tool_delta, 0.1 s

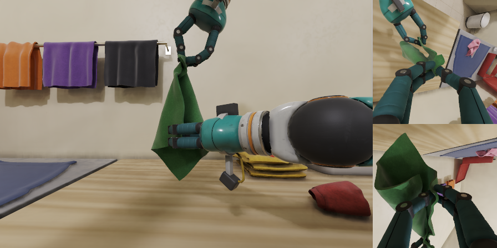R -18 23 330, -72 6 70, -70 1 -72, 0, tips 0 -8 146, 12 6 147, -12 4 148. L -1 -151 368, -46 89 -4, -88 -46 -16, 0, tips 0 9 145, 12 -7 145, -12 -7 145. Base. Head 6 0. Camera 956, 0 0 100, 100 0 0

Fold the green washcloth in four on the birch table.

R500498500t500513493i500491496m500490495 L500500500t500488494i500508497m500508497 B500500500
